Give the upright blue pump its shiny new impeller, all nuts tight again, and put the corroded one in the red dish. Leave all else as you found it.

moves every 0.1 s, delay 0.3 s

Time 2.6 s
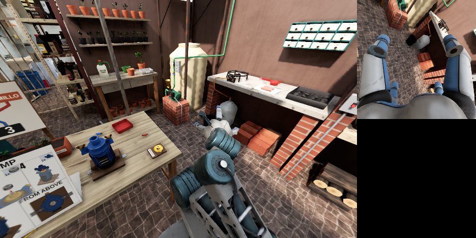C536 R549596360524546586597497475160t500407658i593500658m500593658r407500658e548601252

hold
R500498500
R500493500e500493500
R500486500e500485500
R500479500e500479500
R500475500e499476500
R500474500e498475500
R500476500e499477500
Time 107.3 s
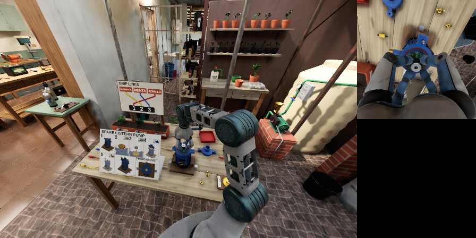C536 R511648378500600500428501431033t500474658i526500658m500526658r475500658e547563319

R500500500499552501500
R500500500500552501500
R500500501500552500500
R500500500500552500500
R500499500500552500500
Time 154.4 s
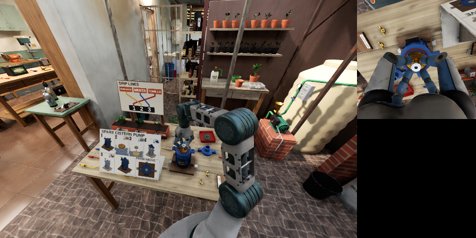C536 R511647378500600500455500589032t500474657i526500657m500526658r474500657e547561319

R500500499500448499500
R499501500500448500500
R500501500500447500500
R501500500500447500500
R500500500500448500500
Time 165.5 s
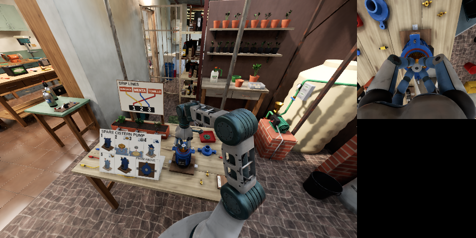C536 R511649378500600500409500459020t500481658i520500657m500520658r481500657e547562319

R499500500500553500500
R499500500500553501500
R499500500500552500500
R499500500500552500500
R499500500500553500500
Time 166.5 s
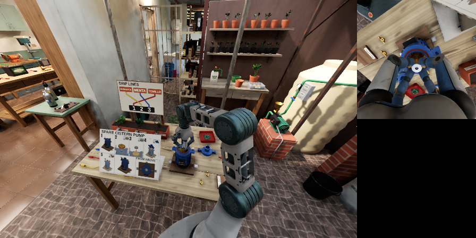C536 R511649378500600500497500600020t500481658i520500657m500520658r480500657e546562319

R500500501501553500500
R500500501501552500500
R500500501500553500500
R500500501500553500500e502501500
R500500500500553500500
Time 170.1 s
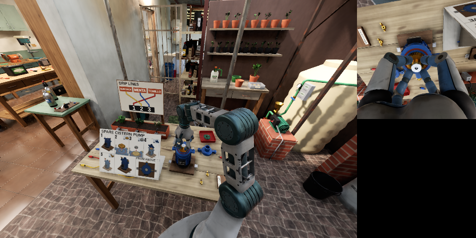C536 R511648378499600500447500585033t500474658i527500658m500526658r474500658e547561319

R500500500500447500500
R501500500500447500500
R499500500500447500500
R499500500500448500500
R500500500501448500500
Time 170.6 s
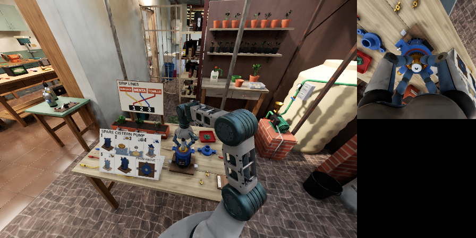C536 R511648378500600500400500503033t500474658i527500658m500526658r474500658e547563319

R500500500501447500500
R500500500500447500500
R500500500500448500500
R500500500500449500500
R500500499500458500500
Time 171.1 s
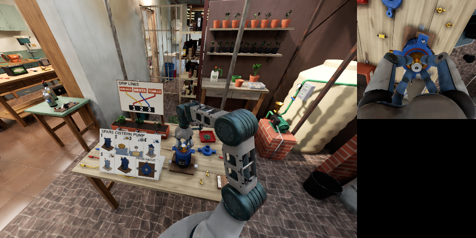C536 R511649378500600500442500419033t500474658i527500658m500526658r474500658e547562319

R500500500500470500500
R500500500500483500500
hold
hold
hold
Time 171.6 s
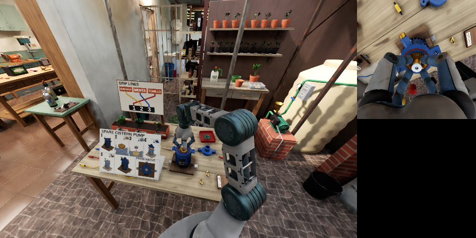C536 R511649378500600500513500401033t500474658i527500658m500526658r474500658e547562319

R500500500500501500500t500506500i494500500m500494500r506500500
hold
R500500500500502500500t500506500m500494500r506500500
Rt500501500i494500500m500494500r506500500
R500500500500502500500t500501499i499500499m500498499r506500499
R500500500500504500500t500504498i496500498m500495497r504500498
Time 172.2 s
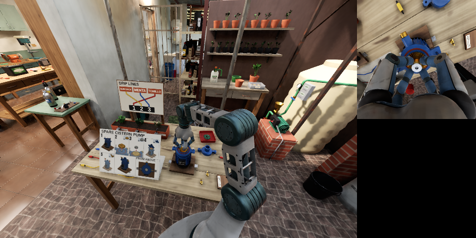C536 R511649378500600500514500401025t500478658i523500658m500523658r478500658e547562319

R500500500500511500500t500509496i490500495m500489494r509500495
R500500500500519500500t500512495i484500492m500483492r514500492e502503499
R500500500500533500500t500510496i487500494m500486494r512500494
R501499500500546500500i486500494m500486494r512500494
R500500500500552500500t500511495i485500493m500484493r513500493
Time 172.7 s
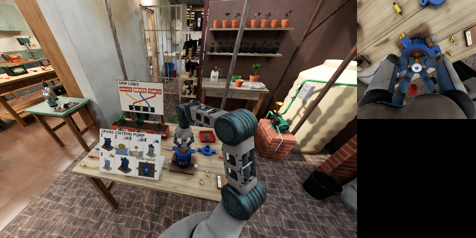C536 R511649378500600500505500400022t500480658i521500658m500521658r481500658e547562319

R500500499500553500500t500512495i483500492m500482491r515500492
R500499499500553500500t500512494i482500491r516500492
R500499499500553500500
R500500499500553500500
R500500499499552500500
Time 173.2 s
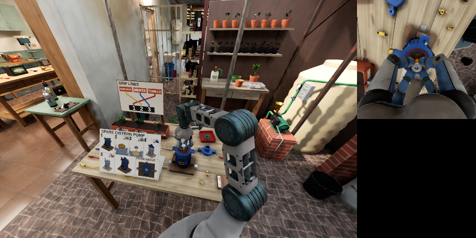C536 R511649378500600500431500427021t500480658i520500657m500520658r482500657e547562319

R499499499499552500500e501502501
R499499499500553500500
R499499499500553500500
R499500500500552500500
R499499500500552500500
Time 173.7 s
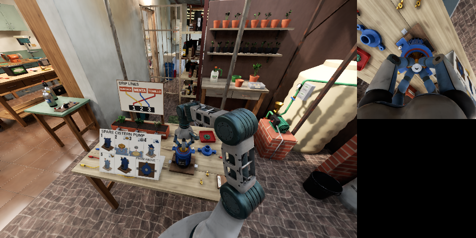C536 R512649378500600500401500517021t500480657i520500657m500520658r482500657e547562319

R499499500500553500500
R499500500500553501500
R499499500500553501500
R499499500500552500500e501502500
R499500500500552500500
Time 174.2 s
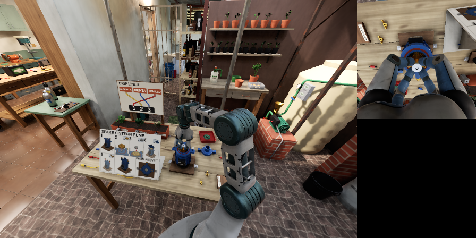C536 R512649378501600500459500591021t500480657i520500657m500520658r481500657e546562319

R499499500500553500500
R499499501500553500500
R499500501500553500500
R499499501501553500500
R499499501501553500500
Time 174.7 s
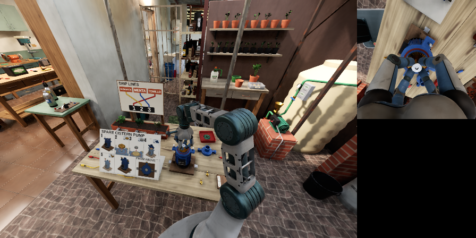C536 R511649378500600500553500585021t500481657i520500657m500520658r481500657e546562319

R499500501501553500500
R500499501500553501500
R500499501500551501500
R500500501500542500500e501501500
R500499501500531500500
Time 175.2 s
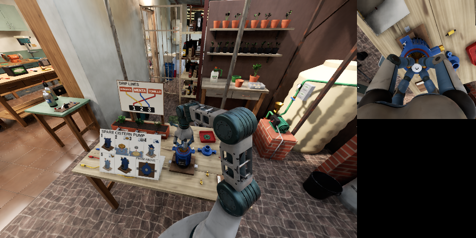C536 R511649378501600500600499503021t500481657i520500657m500520658r481500657e546561319

R500499501500517500500
hold
hold
R500499500501499500500t500509496i487500494m500486493r513500494
R500499500501498500500t500503499i496500498m500495498r504500498
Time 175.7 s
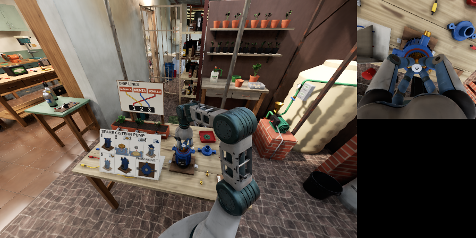C536 R511649378500600500580500440021t500481657i520500657m500520658r481500657e546561319

R500499501500497500500t500499500i501500500m500501500r499500500
R500500501500496500500t500497500i503500500m500503500r497500500
R500500501500489500500t500495500i505500500m500505500r495500500
R500500500500479500500t500494499i506500499m500505499r494500499
R501500500500465500500t500496500i503500500m500503499
